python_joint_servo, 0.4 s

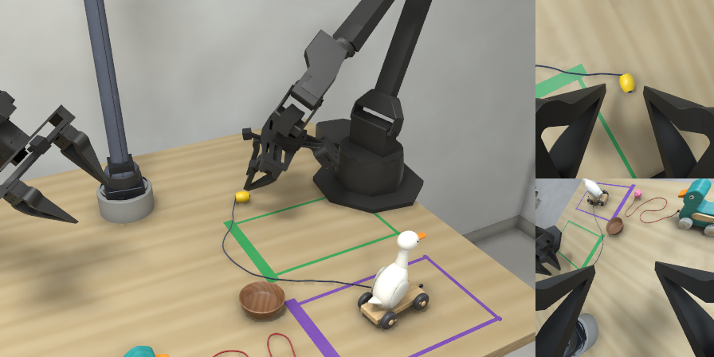R joints 65 -6 116 3 27 -155, 244 -60 186, 27 63 -72, 67 -66 -33, 66. L joints 70 -21 151 39 40 110, 63 225 58, -28 -39 -88, -91 39 12, 41. Camera 916 -28 594, -81 27 -52, 32 95 0
right.servo_j([1.139, -0.113, 2.019, 0.044, 0.473, -2.702])
right.gripper.move(0.066)
left.servo_j([1.221, -0.372, 2.641, 0.674, 0.693, 1.925])
left.gripper.move(0.041)

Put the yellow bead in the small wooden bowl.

left.servo_j([1.278, -0.258, 2.672, 0.813, 0.559, 1.795])
